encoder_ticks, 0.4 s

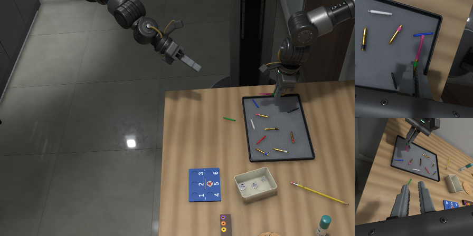R joints 85 54 -90 112 -35 15 23, 524 -146 191, 14 81 -57, 70 32 63, 18. L joints 97 24 -112 105 -61 5 -88, 497 132 69, -3 -17 -98, -98 -19 6, 6. Torso joints 690. Camera 1509 87 1106, -62 -21 -75, -20 97 -10
3010,2664,1025,3323,1646,2220,2307,18,3153,2322,779,3238,1354,2107,1043,6,690

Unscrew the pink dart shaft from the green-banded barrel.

2961,2638,1080,3312,1615,2197,2832,18,3125,2290,827,3136,1441,2184,888,0,690
